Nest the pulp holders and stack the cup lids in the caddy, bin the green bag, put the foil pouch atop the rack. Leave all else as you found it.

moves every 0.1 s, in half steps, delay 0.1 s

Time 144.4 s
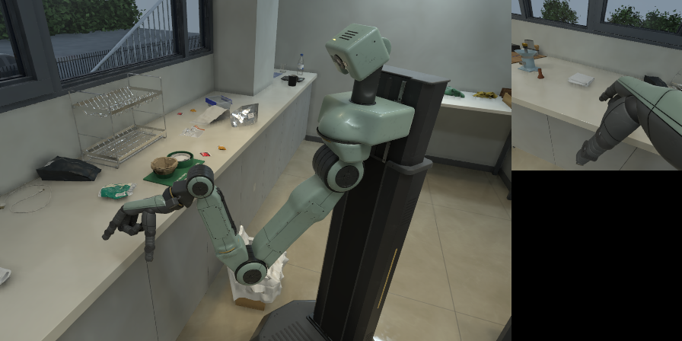C528 R417653422468587463409483538082t519487647i519625648m508553589r486549579e499688441

R463512597499532493500
R466512599499532493500
R472512601499534493500
R476510601500534491500
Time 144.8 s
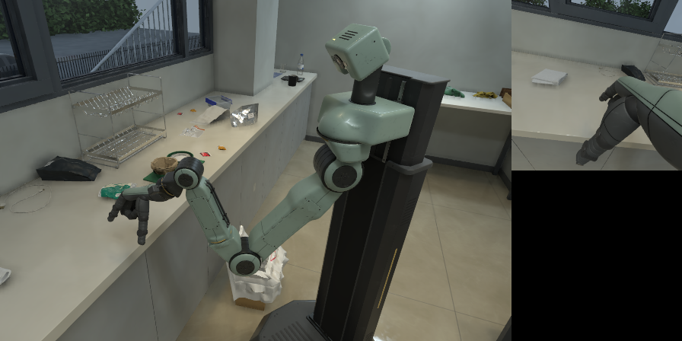C528 R408656444465589470420489560082t519487647i519625648m508553589r486549579e496686448

R483510602500534491500
R486512603501532494500
R490510605501532494500
R494508605499534493500
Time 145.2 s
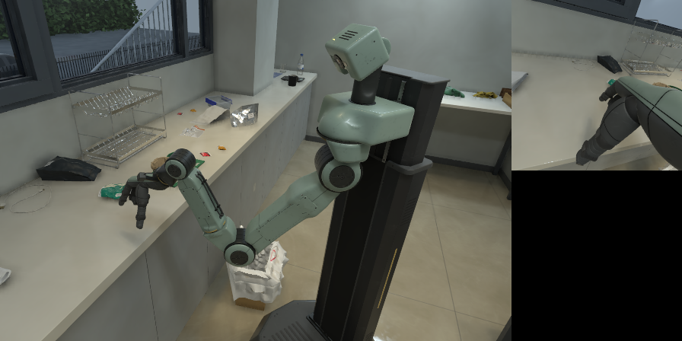C528 R404658468464591478437494578082t519487647i519625648m508553589r486549579e492684456

R502508604499534493500
R504508603501532492500
R508508598501530492500
R511508588499528493500
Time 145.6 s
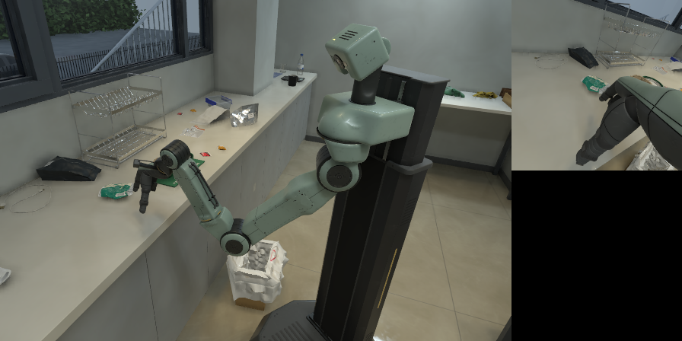C528 R404660491465593486458498591082t519487647i519625648m508553589r486549579e489680464

R509504568500522496500
R507502547502514496500
R506502527501510498500
R503500512
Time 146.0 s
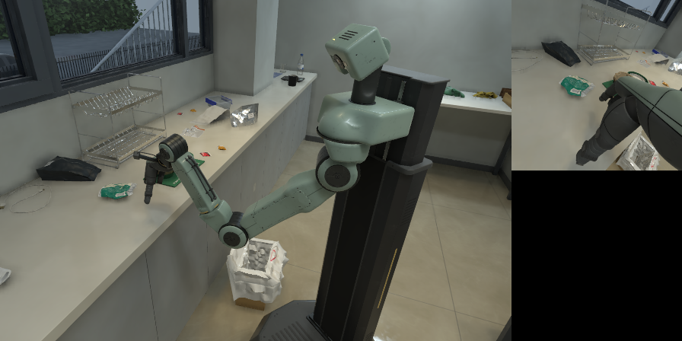C528 R406661505467594490472500596082t519487647i519625648m508553589r486549579e488678470

R502500505
hold
R500500500
hold
R497500503
R476502515
